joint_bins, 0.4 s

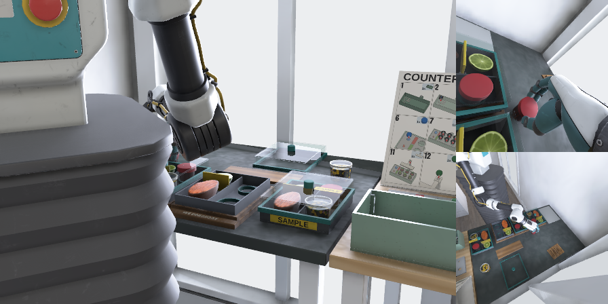R joints 15 19 81 21 -47 -4, 564 -361 54, 20 0 -98, 98 0 20, 38, tips 15 21 124, 24 74 125, 6 74 125, -10 43 56, -22 42 51. Torso joints 392. Base. Camera -701 4 439, 88 -37 -28, -39 -92 -2

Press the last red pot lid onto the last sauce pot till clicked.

156 123 101 122 86 122 61 128 128 128 128 128 128 128 128 128 128 128 128 128 128 128 128 128 128 128
